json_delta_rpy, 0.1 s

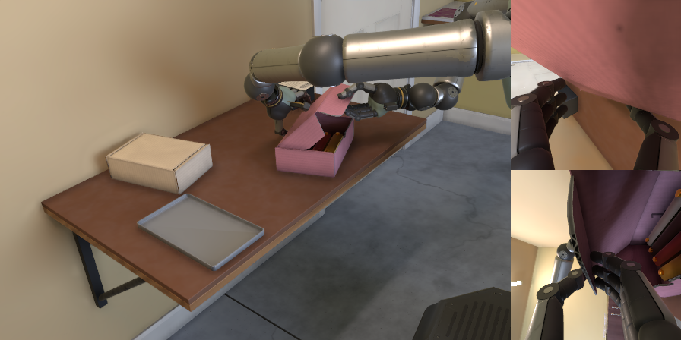R 518 -8 164, 71 70 11, 13 2 -99, 0, tips 0 -16 144, 23 1 145, 0 1 145, -23 2 145. L 671 -13 94, 0 -74 -67, 9 67 -74, 90, tips 0 55 144, 23 -53 147, 0 -53 147, -23 -53 147. Base. Camera 16 1176 695, 49 -72 -49, -85 -52 -8

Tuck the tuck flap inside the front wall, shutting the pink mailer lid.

{"right": {"position": {"x": -0.9, "y": -0.5, "z": -5.6}, "rotation": {"roll": -0.6, "pitch": 2.8, "yaw": 0.0}, "middle": {"middle_x": 0.0, "middle_y": 1.1, "middle_z": 0.2}}, "left": {"position": {"x": -0.3, "y": 0.7, "z": -0.2}, "rotation": {"roll": 0.9, "pitch": -0.6, "yaw": 0.2}}}
